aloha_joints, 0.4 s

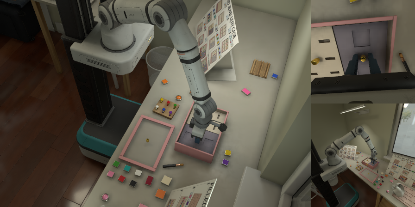R joints 27 55 96 0 30 -27, 560 -255 64, -1 0 -100, 0 -100 0, 24. Torso joints 581. Base. Camera 677 -993 1279, -24 55 -80, 92 39 0
[0.470, 0.956, 1.675, -0.009, 0.515, -0.466, 0.22, 0.581, 0.000, 0.000, 0.000]

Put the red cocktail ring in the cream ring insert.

[0.470, 0.925, 1.690, -0.008, 0.531, -0.467, 0.22, 0.581, 0.000, 0.000, 0.000]
